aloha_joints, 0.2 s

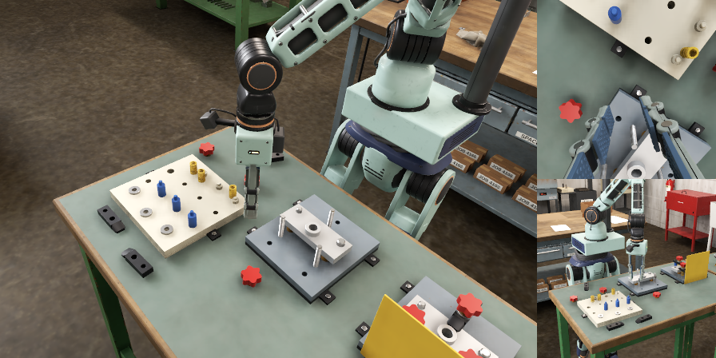R joints -37 40 -49 109 39 50 10, 494 -5 977, 0 0 -100, -68 -74 0, 37. Torso joints 424. Base. Camera 907 434 1543, -55 -53 -65, -73 68 7
[-0.648, 0.693, -0.859, 1.900, 0.682, 0.876, 0.181, 0.27, 0.424, 0.000, 0.000, 0.000]

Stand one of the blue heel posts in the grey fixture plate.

[-0.514, 0.713, -0.770, 1.820, 0.632, 0.878, -0.094, 0.27, 0.424, 0.000, 0.000, 0.000]
